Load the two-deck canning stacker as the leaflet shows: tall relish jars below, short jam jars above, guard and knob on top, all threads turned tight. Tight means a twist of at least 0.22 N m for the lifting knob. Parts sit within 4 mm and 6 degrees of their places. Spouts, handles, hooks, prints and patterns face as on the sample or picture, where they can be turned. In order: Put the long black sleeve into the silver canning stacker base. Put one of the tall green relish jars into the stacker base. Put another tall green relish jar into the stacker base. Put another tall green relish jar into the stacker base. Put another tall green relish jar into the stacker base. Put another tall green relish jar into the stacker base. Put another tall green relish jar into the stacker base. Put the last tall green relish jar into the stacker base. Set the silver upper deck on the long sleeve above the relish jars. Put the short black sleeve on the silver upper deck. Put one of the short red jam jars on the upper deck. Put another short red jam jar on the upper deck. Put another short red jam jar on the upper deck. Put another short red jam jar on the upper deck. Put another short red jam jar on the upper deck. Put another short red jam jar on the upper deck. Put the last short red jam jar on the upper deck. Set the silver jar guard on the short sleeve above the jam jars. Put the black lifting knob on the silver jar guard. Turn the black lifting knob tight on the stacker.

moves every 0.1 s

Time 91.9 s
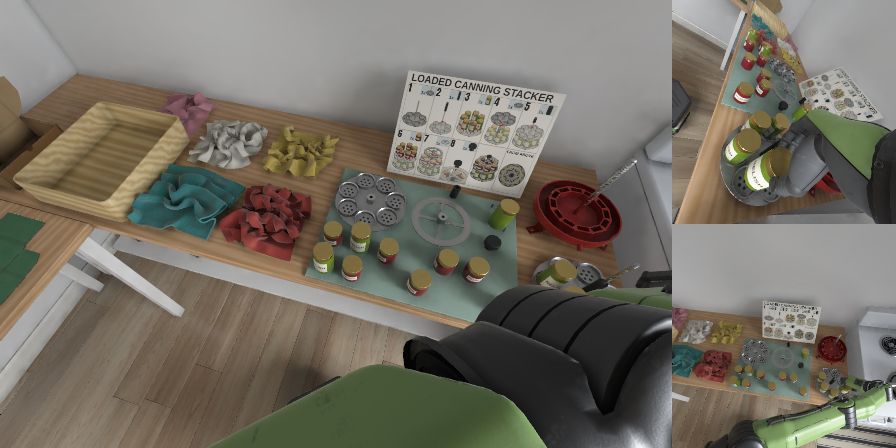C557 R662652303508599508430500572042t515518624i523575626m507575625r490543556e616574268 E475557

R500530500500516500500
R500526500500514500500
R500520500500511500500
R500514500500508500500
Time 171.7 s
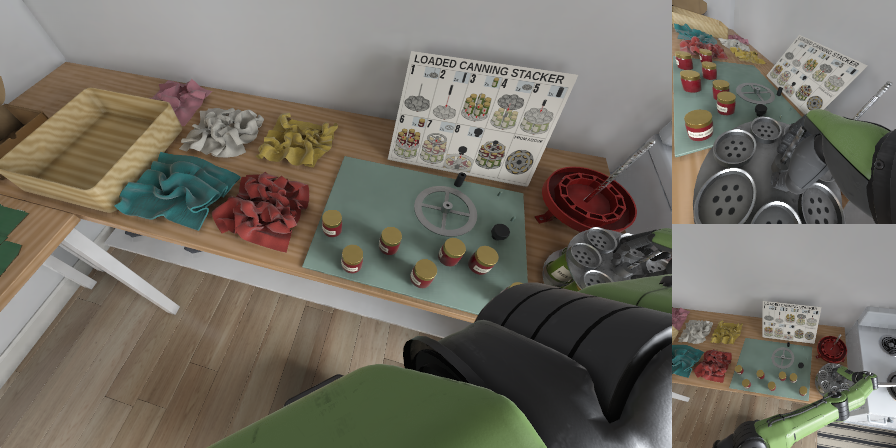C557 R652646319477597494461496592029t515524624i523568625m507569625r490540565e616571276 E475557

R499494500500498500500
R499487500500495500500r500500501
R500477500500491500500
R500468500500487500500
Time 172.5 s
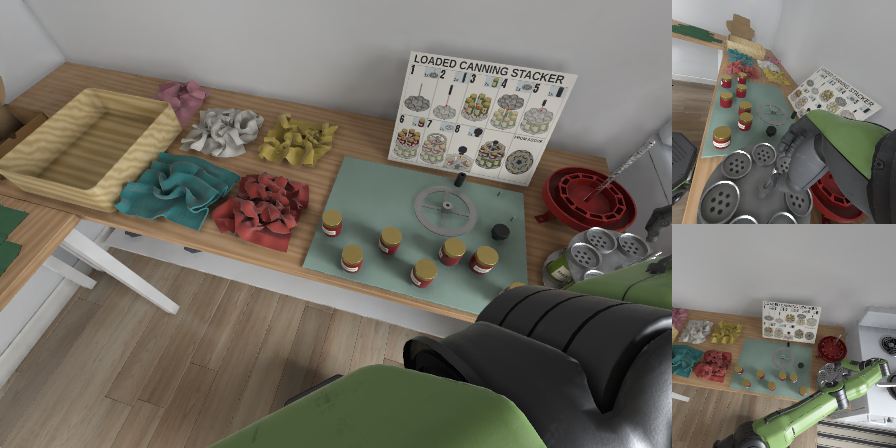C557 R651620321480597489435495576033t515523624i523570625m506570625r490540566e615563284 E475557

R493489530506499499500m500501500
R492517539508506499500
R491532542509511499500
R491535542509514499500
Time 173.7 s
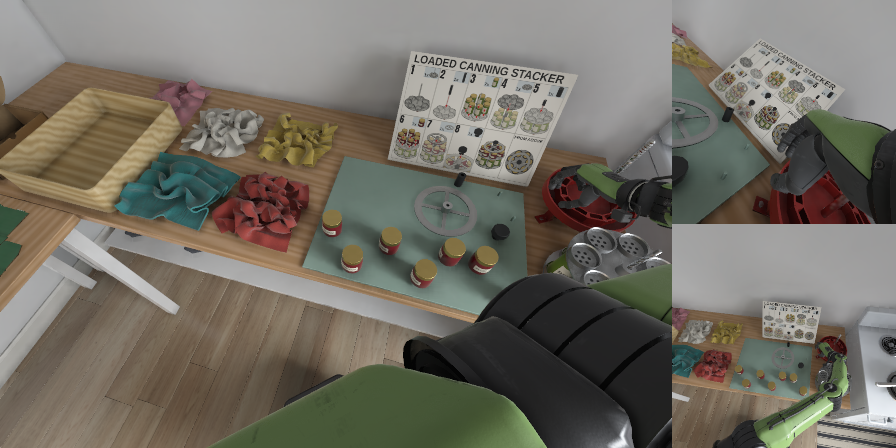C557 R637648369487595527484471594033t515523624i523570625m506571625r490540566e613572285 E475557

R489518525504520502500
R491518520503520502500
R492517516503520502500
R493516513502520502500
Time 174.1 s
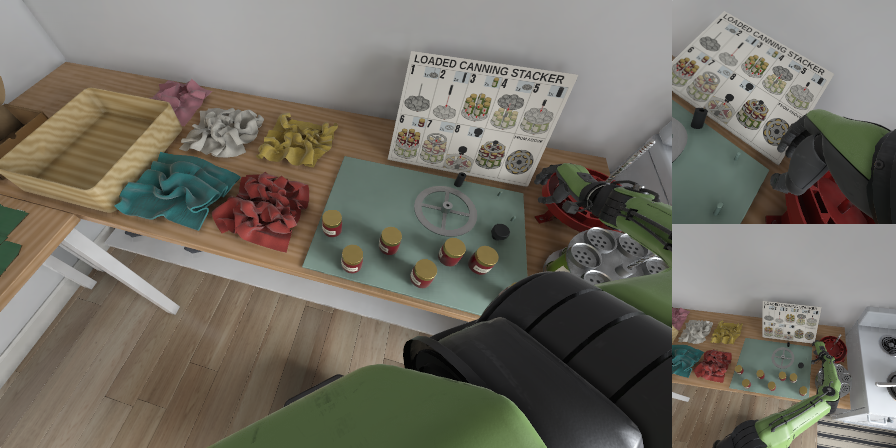C557 R633656379493593535515466593033t515523624i523570625m506571625r490540566e611579283 E475557

R493516510501520503500
R493514508501520503500
R493513507501520502500
R493512506500520502500
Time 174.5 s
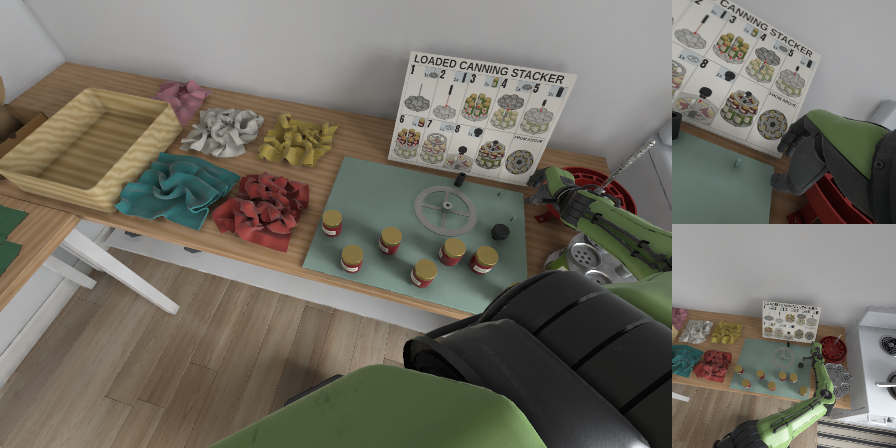C557 R630661382500593537542466584033t515523624i523570625m506571625r490540566e608586283 E475557

R492511504500520503500
R491509503500519503500
R489506504500519503500
R487504505500520503500
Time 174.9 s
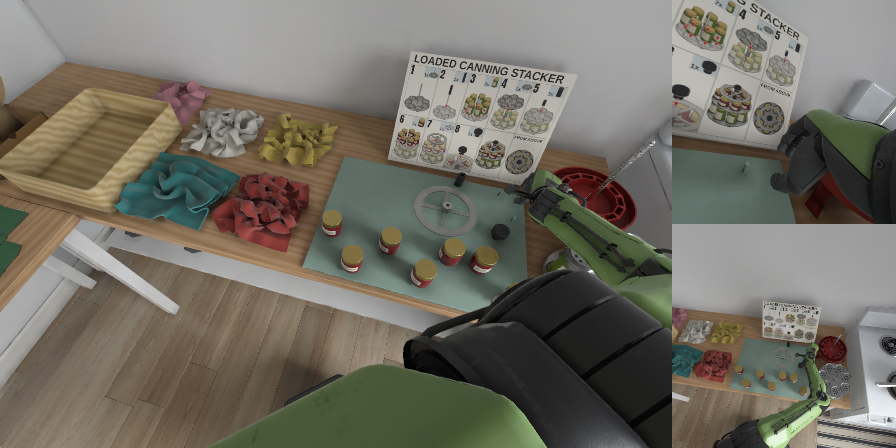C557 R627665384506593536565469569033t515523624i523570625m506571625r490540566e603593283 E475557

R484501505500520504500
R483498506499519504500
R480494508499519504500
R478491509499519505500
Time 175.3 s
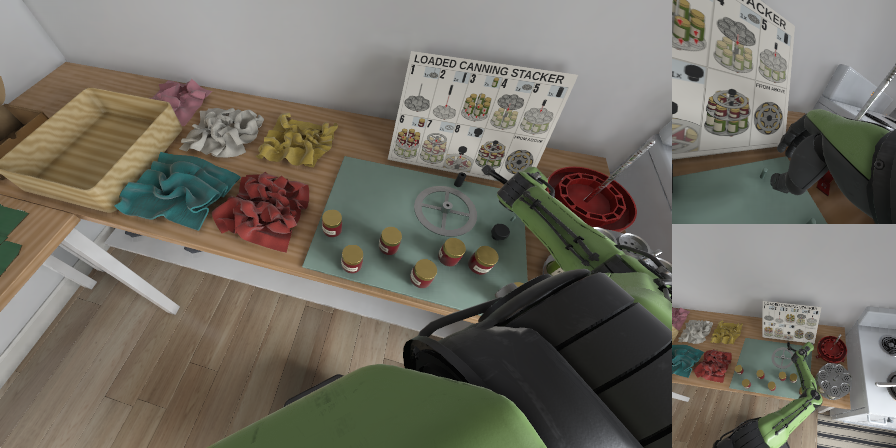C557 R619664387510594533584474548033t515523624i523570625m506571625r490540566e597600287 E475557

R475488509499519506500
R473485509499519506500
R469481510498519507500
R465478511498518508500
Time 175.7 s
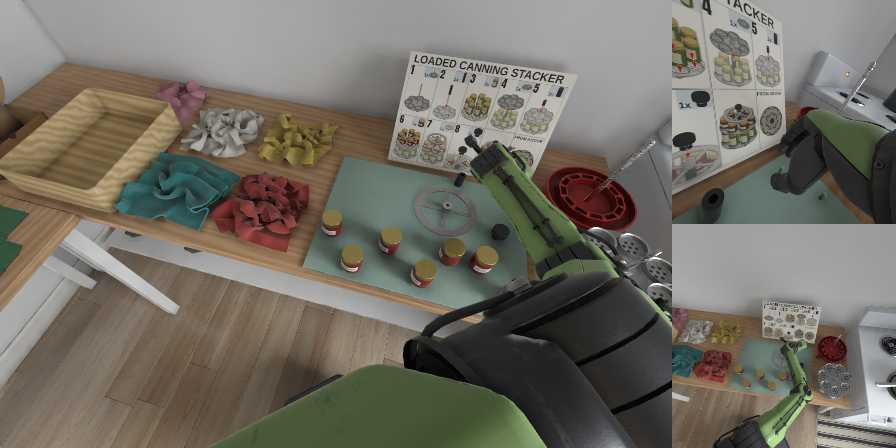C557 R608657390509595529596484524033t515523624i523570625m506571625r490540566e588604295 E475557

R461476513498515509500
R460478514498512510500
R466487516498506509500
R475497517500501507500
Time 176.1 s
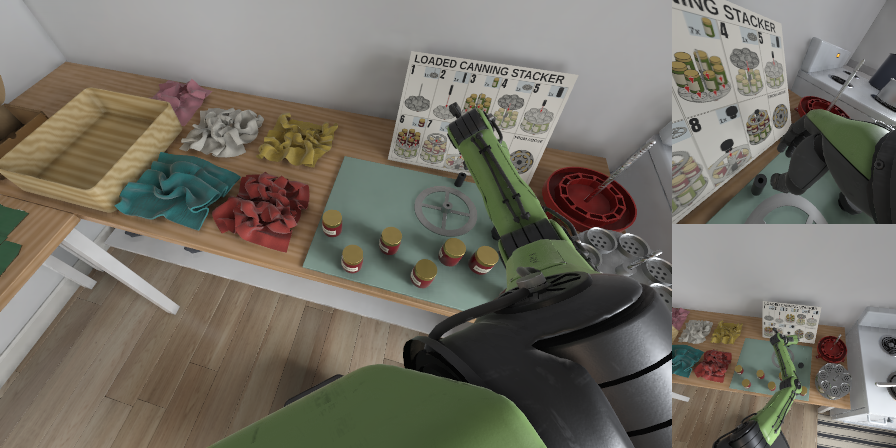C557 R593650396500597526599497511033t515523624i523570625m506571625r490540566e577605306 E475557

R486504513501498504500
R494507508502497502500
R498505503
R499502501
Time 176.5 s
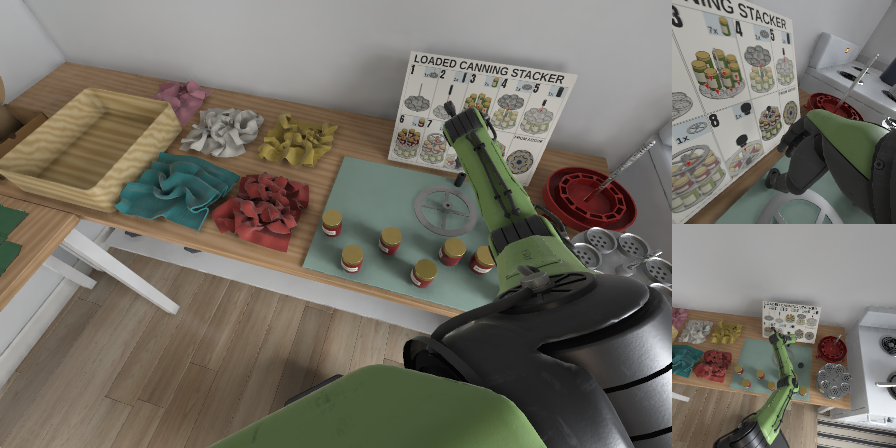C557 R590652399496596527599500514033t515523624i523570625m506571625r490540566e574605308 E475557

R499500501500499500500
hold
R500500500
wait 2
R501500500
hold
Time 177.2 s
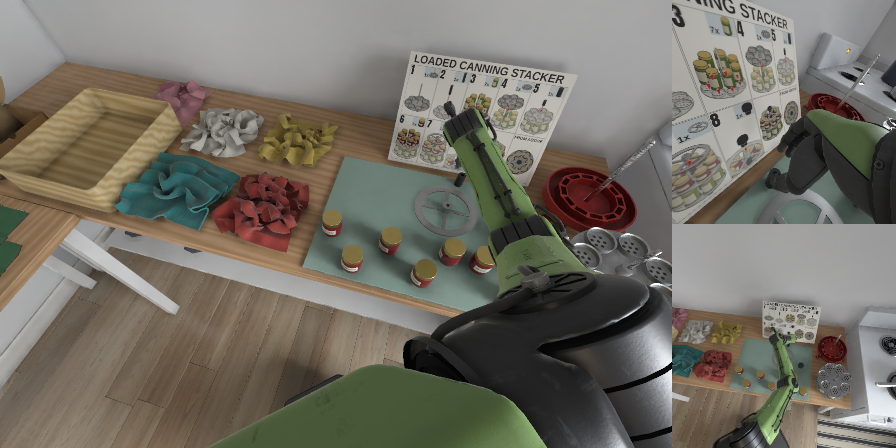C557 R590652400496596527599500514033t515523624i523570625m506571625r490540566e574605308 E475557

hold
hold
R500506497499500500500
R500512496499499500500
R500519498500496500500
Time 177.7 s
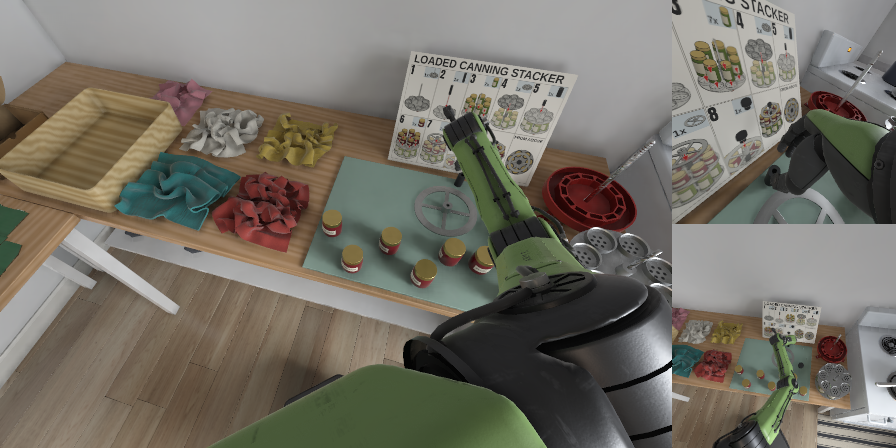C557 R590655399496596526599500516033t515523624i523570625m506571625r490540566e573606308 E475557

R501521501501493500500
R501520502501493500500
R501518501500494500500
R500514500500495500500
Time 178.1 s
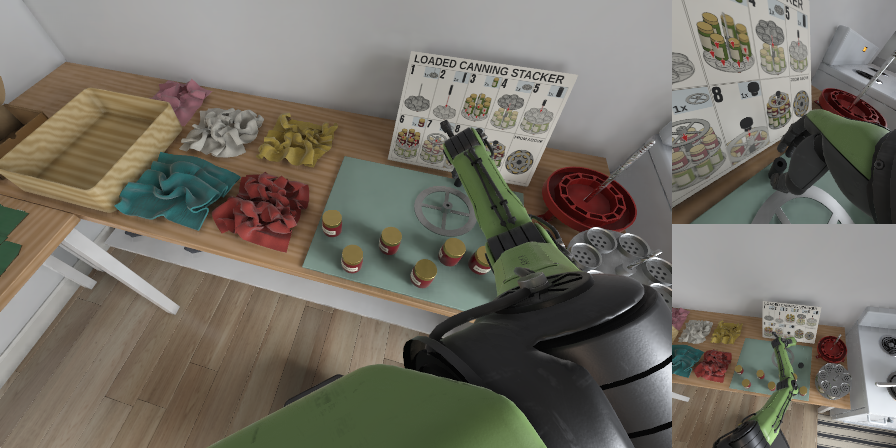C557 R590663399493596526597500525033t515523624i523570625m506571625r490540566e573608306 E475557

R500510500
R500505500
R499501500500499500500
R499500500
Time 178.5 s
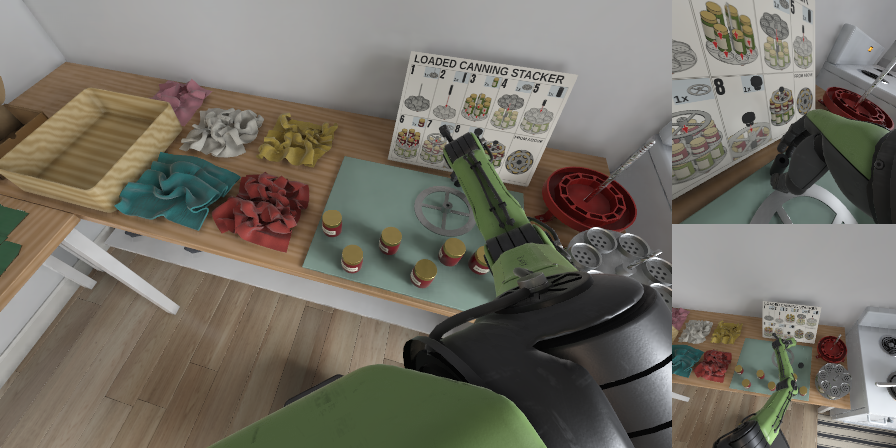C557 R590665399493596526596500527033t515523624i523570625m506571625r490540566e572608306 E475557

Rt500504500i500496500m500496500
Ri500495500m500495500
Rt500504500i500495500m500495500
Rt500504500i500495500m500495500
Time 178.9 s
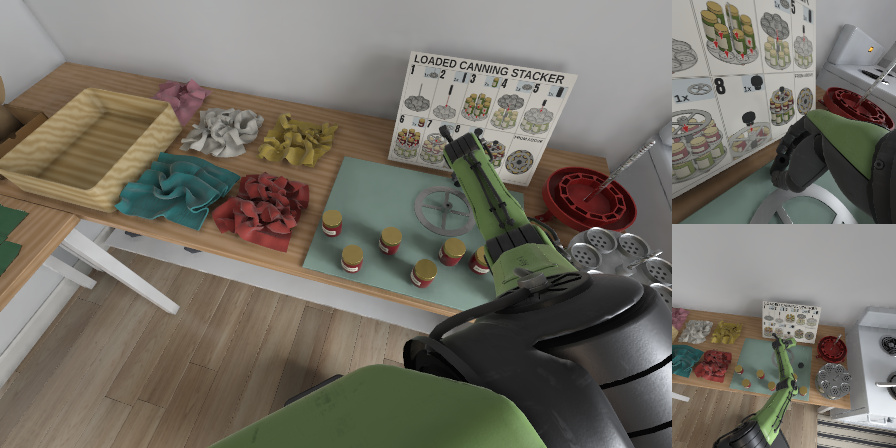C557 R590665399493596526596500527024t515527624i523565625m506566625r490540566e572608306 E475557

Ri500495500m500495500
Rt500503500i500495500m500495500
Rt500504500i500495500m500495500
Rt500501500i500499500m500495500
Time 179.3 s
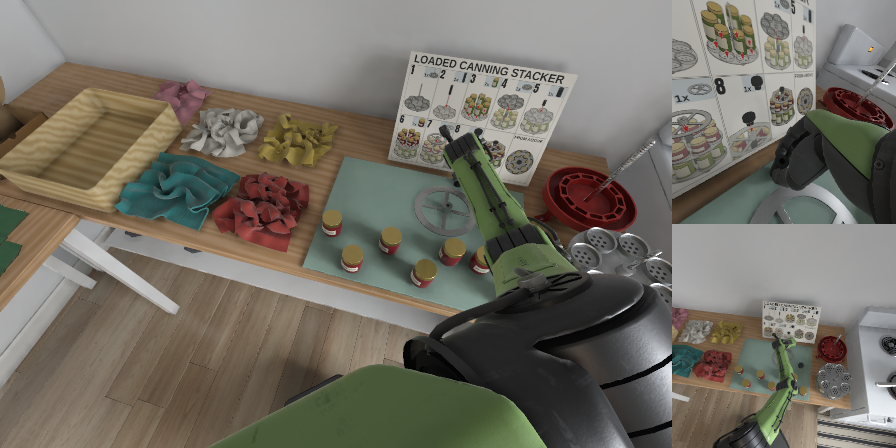C557 R590665399493596526596500527016t515529624i524561626m506560626r490540566e572608306 E475557

Rt500499500m500495500
Rt500505499i500496499m500498499
Rt501516496i499492498m500495497r500501498
Rt501517495i499492498r500500497
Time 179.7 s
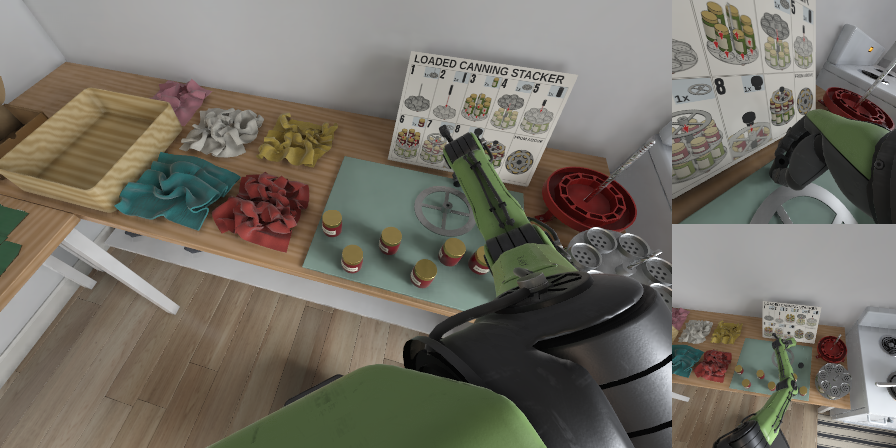C557 R590665399493596526596500527014t515530624i524560626m506559625r490540565e572608306 E475557

Rt502518495i498491497m500493497
Rt502518494i498490496m499492496r500500497
Rt502517495r500500497
hold
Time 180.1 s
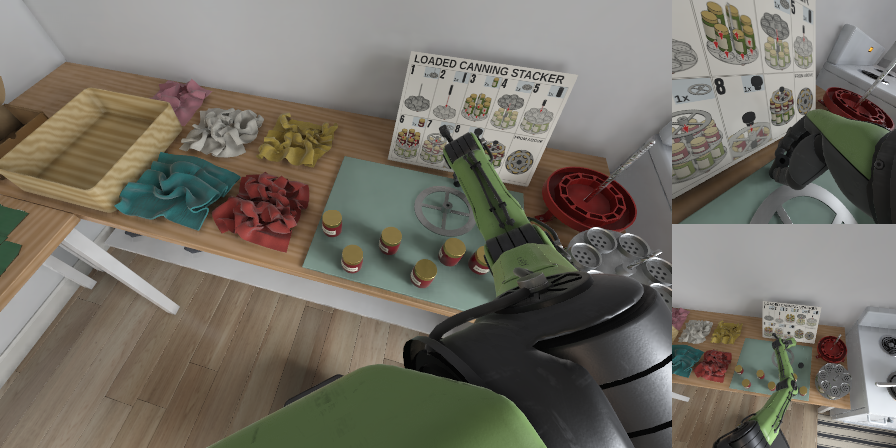C557 R590665399493596526596500527013t515531624i524560625m506559625r490540561e572608306 E475557

Rt502517494r500500497
R500499500t503518494m500492496
R500495500500502500500
R500489500500504500500t503519494i498489496m500491496r500501498
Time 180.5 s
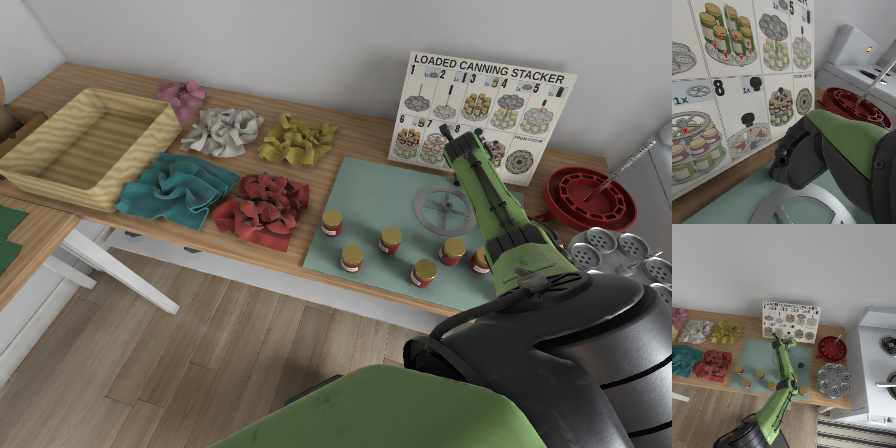C557 R590664399493596526597500526013t515531624i524560625m506558625r490540559e572608306 E475557

R500485500501504500500i498488496r500501498
R500485499500505500500t502520493
R503483494499507499500r500501499
R508482490499509498500t502521493r500501499
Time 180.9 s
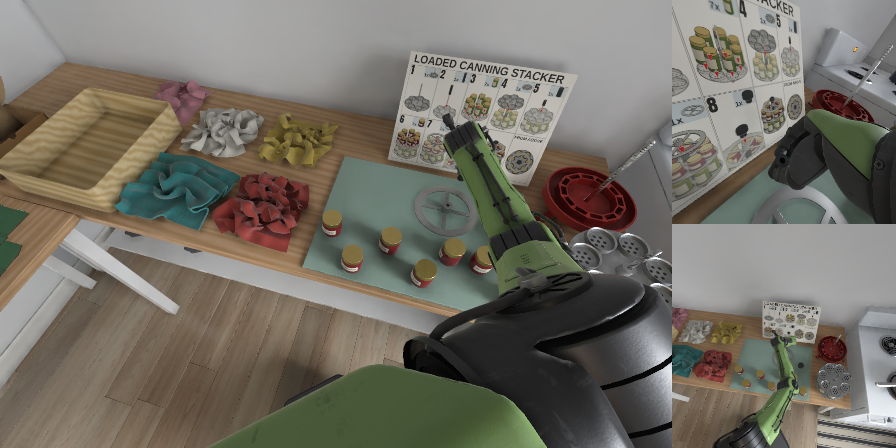C557 R591657398496596527599499517013t515532624i525560626m506558625r490542557e574607306 E475557

R523490483500509496500i497487495m500490495r500501499
R537501479502506493500t503521492r500501499
R548509479505500491500t503522492
R551512482506494490500
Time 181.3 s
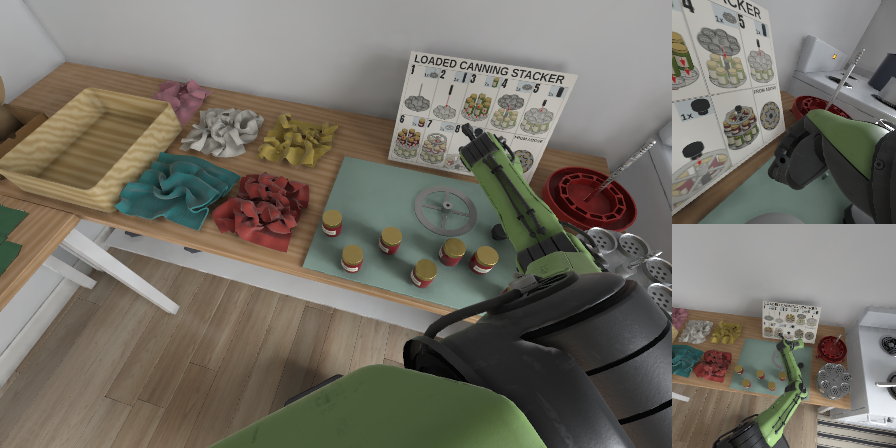C557 R607658390507595531599489512013t515532624i525560625m506559625r490543556e583605300 E475557

R549511486507489491500t503523492i497486495
R544508489507485492500m499489495
R536505492506483494500t503523491
R528502494505481495500
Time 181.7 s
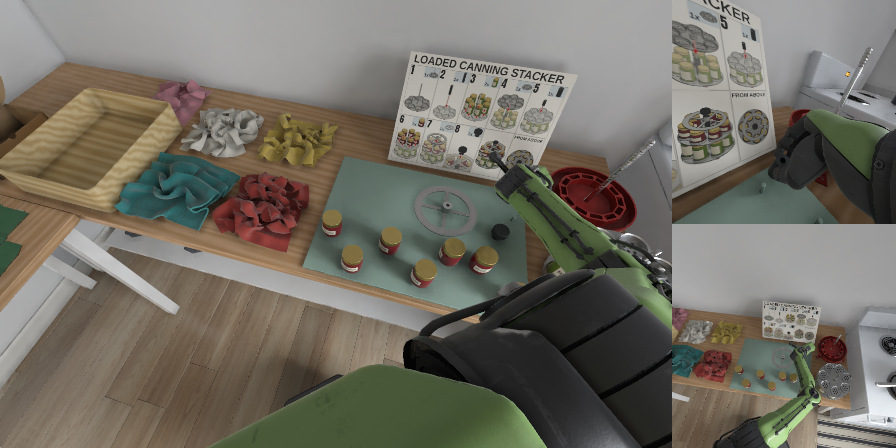C557 R624661387509591541592477531012t515532624i525559625m505558625r490543556e595600290 E475557

R520501496504481497500
R514500496503481498500
R510499496502480499500
R506497496501480499500
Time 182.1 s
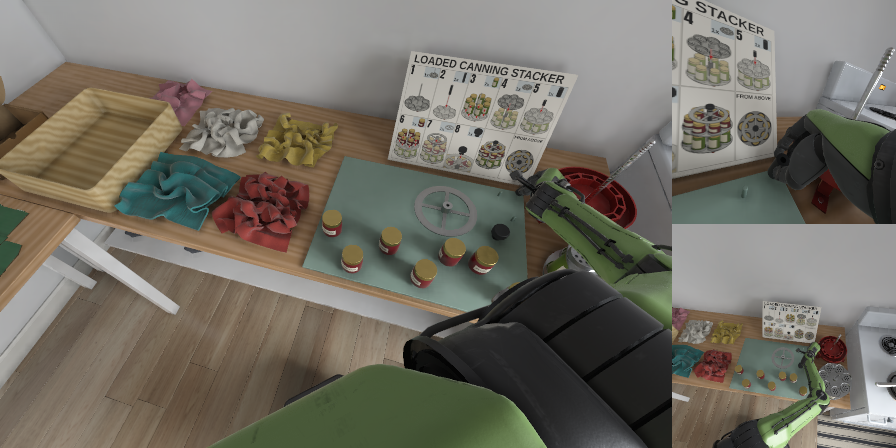C557 R630661385499589546579473555011t515533624i525559626m505559625r490543556e603593284 E475557

R505496495500480499500i496485494m501488494
R505494494500480500500
R506493492499480500500
R506491491499480499500
